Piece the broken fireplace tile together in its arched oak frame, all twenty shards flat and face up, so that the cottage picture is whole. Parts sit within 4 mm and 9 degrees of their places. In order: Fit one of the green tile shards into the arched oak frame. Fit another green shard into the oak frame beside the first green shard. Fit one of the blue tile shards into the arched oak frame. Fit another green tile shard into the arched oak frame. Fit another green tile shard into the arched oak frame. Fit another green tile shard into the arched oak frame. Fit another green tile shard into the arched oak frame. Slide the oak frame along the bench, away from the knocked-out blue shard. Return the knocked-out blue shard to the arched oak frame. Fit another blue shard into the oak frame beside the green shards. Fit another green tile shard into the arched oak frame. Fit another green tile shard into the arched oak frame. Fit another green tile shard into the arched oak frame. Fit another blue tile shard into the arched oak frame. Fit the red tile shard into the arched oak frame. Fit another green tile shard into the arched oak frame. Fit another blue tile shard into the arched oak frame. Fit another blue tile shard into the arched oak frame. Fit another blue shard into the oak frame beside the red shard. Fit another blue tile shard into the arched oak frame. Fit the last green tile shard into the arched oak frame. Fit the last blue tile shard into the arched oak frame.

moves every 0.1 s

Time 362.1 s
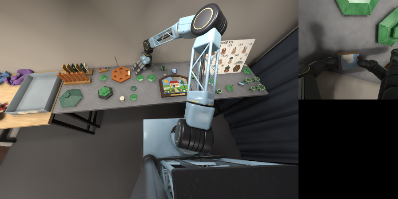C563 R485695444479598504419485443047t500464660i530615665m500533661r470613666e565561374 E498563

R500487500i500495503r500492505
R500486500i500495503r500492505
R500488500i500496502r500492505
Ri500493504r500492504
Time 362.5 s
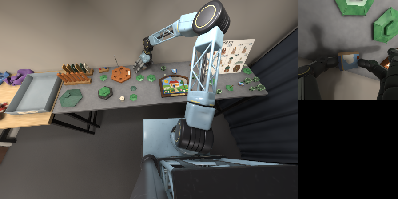C563 R485690444479598504419485443046t500464659i530608669m500533661r470603672e565558372 E498563

Ri500492504r500492504
Ri500492504
Ri500494503
R500498499i500495503
R500495500
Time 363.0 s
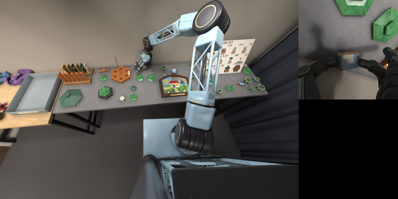C563 R485690444479598504419485443046t500464659i530599674m500533661r470597675e565558372 E498563

R500491500
R500489500
R501488497
R502486493
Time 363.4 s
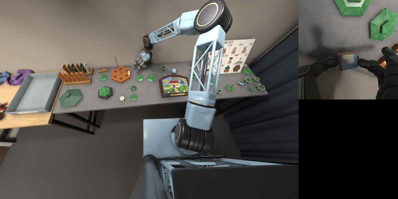C563 R485686444479598504419485443046t500464659i530597676m500533661r470597675e566556370 E498563

R504486480499501500500
R507488463
R510492446499501501500
R512495436499501501500
